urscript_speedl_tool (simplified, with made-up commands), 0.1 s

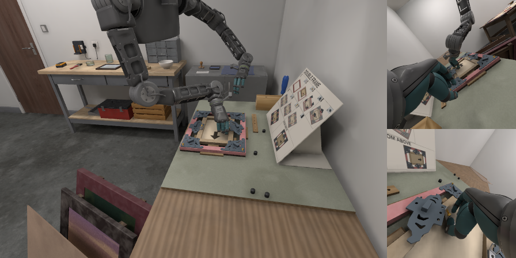R 125 528 818, 9 98 -16, 10 -17 -98, 7, tips 17 30 107, 18 62 108, 6 44 74, -10 41 66. L 232 435 1117, -14 92 -38, 31 40 86, 18, tips 15 -30 125, 23 -63 125, 7 -63 125, -10 -40 66. Base. Camera 1392, -2 52 86, 100 5 0

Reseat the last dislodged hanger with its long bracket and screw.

right: speedl(in_tool([0.005, 0.009, -0.035, 0.00, 0.00, 0.00]), a=5)
right: rq_move(232)
right: set_thumb([0.000, 0.000, 0.000])
right: set_index([0.000, 0.000, 0.000])
right: set_middle([0.000, 0.000, 0.000])
right: set_ring([0.000, 0.000, 0.000])
left: speedl(in_tool([0.000, 0.000, 0.000, 0.00, 0.00, 0.00]), a=5)
left: rq_move(209)
left: set_thumb([0.000, 0.000, 0.000])
left: set_index([0.000, 0.000, 0.000])
left: set_middle([0.000, 0.000, 0.000])
left: set_ring([0.000, 0.000, 0.000])
set_base([0.000, 0.000, 0.00])
